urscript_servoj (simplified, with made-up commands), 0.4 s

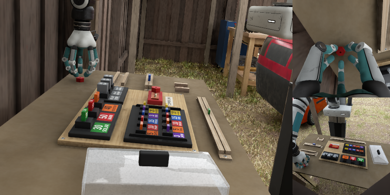R joints 11 68 61 0 51 -115, 727 -133 897, -1 0 -100, -25 97 0, 41, tips 0 -29 147, 27 -9 146, 17 23 146, -17 23 147, -28 -9 146. Torso joints 814. Base. Camera 518 1090 1153, -3 -96 -26, -100 0 8
servoj([0.1965, 1.1875, 1.0719, -0.0037, 0.8847, -2.0128])
rq_move(188)
set_thumb([0.000, -0.029, 0.147])
set_index([0.027, -0.009, 0.146])
set_middle([0.017, 0.023, 0.146])
set_ring([-0.017, 0.023, 0.147])
set_little([-0.028, -0.009, 0.146])
set_torso([0.814])
set_base([0.000, 0.000, 0.0000])

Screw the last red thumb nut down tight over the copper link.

servoj([0.1969, 1.1978, 1.0623, -0.0028, 0.8829, -2.0115])
set_thumb([0.000, -0.028, 0.147])
set_ring([-0.018, 0.023, 0.147])
